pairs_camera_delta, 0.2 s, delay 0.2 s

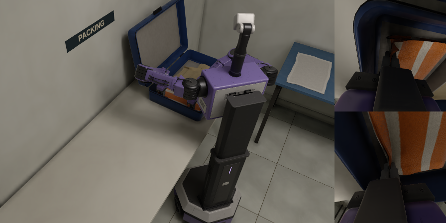R 174 -17 2150, -3 69 73, 52 -61 60, 7. L -35 -113 2231, -4 69 73, 51 -61 60, 6. Base. Camera 1535, 5 -71 -70

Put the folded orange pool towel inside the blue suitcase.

R: position x=+0 y=+1 z=-1 grip=+17 | L: position x=+0 y=+1 z=-1 grip=+15 | base forward=+0 left=+0 turn_left=+0.0
